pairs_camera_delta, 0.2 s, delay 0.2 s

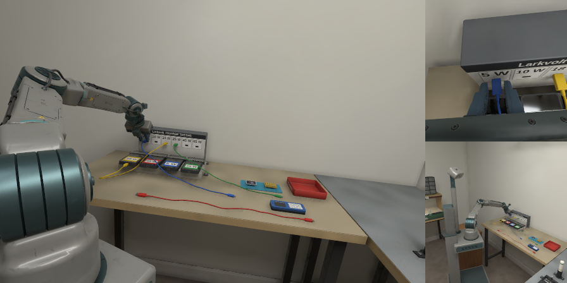R -337 -13 1090, -1 58 81, 99 12 -7, 25. Base. Camera 401, 9 -96 -25

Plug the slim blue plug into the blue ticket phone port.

position x=+3 y=-4 z=-26 rotation rx=-1.1 ry=+6.1 rz=+1.7
